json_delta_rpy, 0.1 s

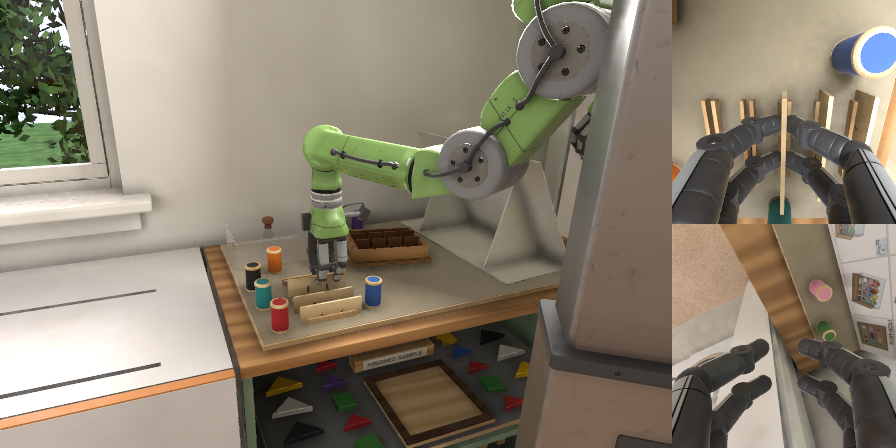R 709 -52 250, 22 20 -96, -27 95 14, 24, tips 18 -20 147, 18 20 147, -18 20 147, -18 -20 147. L 231 484 63, 0 0 -100, -80 -60 0, 0, tips 19 6 146, 18 -7 146, -18 -7 146, -18 7 146. Base. Camera -588 233 494, 90 26 -35, 28 -96 1

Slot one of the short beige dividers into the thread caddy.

{"left": {"position": {"x": 6.1, "y": -1.0, "z": 9.4}, "rotation": {"roll": 0.0, "pitch": 0.1, "yaw": -3.7}}}
